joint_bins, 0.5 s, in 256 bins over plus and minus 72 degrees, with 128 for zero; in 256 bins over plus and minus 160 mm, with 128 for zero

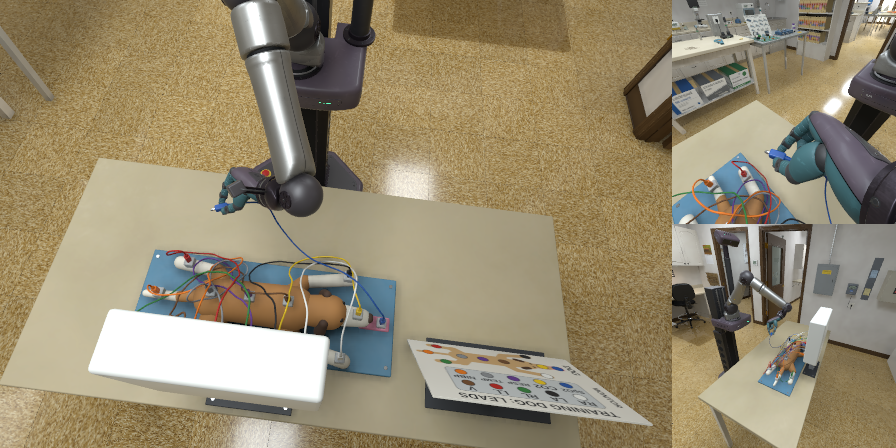R joints 8 42 27 86 129 -98 18, 518 -81 283, 26 -54 -80, -90 -44 1, 2, tips 16 34 124, 16 57 126, 7 45 63, -11 43 56, -22 42 51. Torso joints 756. Base. Camera 920 159 1079, -44 0 -90, -12 99 5

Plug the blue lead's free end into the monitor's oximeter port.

111 137 133 114 112 131 110 0 128 129 128 128 128 128 128 128 128 128 128 128 128 128 128 128 128 128 128
